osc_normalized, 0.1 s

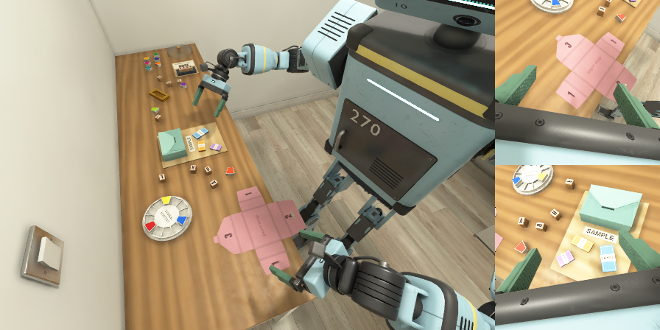R 342 -556 974, 69 25 -68, 32 -95 -2, 110. L 432 76 998, 18 -73 -66, -97 -23 -1, 110. Base. Camera 621 171 1573, -34 -51 -79, -83 55 0

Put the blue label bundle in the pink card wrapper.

[-0.017, -0.135, -0.066, 0.004, 0.011, -0.034, -1.00, 0.002, -0.012, -0.004, 0.000, 0.000, 0.000, -1.00, 0.000, 0.000, 0.000]
